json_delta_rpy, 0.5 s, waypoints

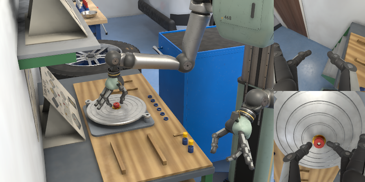R 474 -434 90, 0 0 -100, 98 -18 0, 40, tips 0 -30 145, 23 103 129, 0 28 147, -23 98 133. L 527 244 177, 81 2 -59, 3 -100 0, 44, tips 0 32 145, 23 -103 129, 0 -30 146, -23 -103 129. Base. Camera 1357 813 916, -57 -69 -45, -76 65 -4

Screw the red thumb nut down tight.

{"right": {"position": {"x": 0.1, "y": 0.8, "z": -0.2}, "rotation": {"roll": 0.0, "pitch": 0.0, "yaw": 60.7}, "thumb": {"thumb_x": 0.0, "thumb_y": 0.5, "thumb_z": -0.1}, "index": {"index_x": 0.0, "index_y": -0.6, "index_z": 0.2}, "middle": {"middle_x": 0.0, "middle_y": -0.3, "middle_z": 0.0}, "ring": {"ring_x": 0.0, "ring_y": 3.9, "ring_z": -3.9}}, "left": {"position": {"x": 0.1, "y": -0.1, "z": 0.0}, "rotation": {"roll": -0.1, "pitch": 0.0, "yaw": 0.0}, "index": {"index_x": 0.0, "index_y": 0.1, "index_z": 0.1}, "middle": {"middle_x": 0.0, "middle_y": -0.2, "middle_z": 0.0}, "ring": {"ring_x": 0.0, "ring_y": 0.1, "ring_z": 0.1}}, "base": {"forward": 0.0, "left": 0.1, "turn_left": 0.0}}
